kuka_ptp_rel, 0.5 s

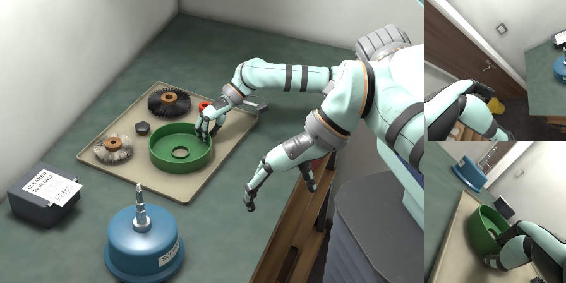R joints -22 37 28 102 96 -58 -30, 329 -501 25, 30 7 -95, 93 22 30, 1, tips 13 30 105, 18 44 106, 3 45 105. L joints 127 72 -82 119 126 -100 106, 407 135 445, 0 0 -100, -100 0 0, 81, tips 13 10 103, 18 -89 104, 3 -90 105. Torso joints 313. Base. Camera 721 784 1147, -23 -73 -64, -95 30 0

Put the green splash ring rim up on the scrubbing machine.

R: PTP_REL {A1 -3.21, A2 7.88, A3 5.07, A4 9.84, A5 1.29, A6 -3.50, A7 15.18}
R: GRIP(0.0)
R: SET_thumb({thumb_x 4.3, thumb_y 29.1, thumb_z -17.7})
R: SET_index({index_x -1.7, index_y -17.0, index_z -11.4})
R: SET_middle({middle_x 0.8, middle_y -11.3, middle_z -6.8})
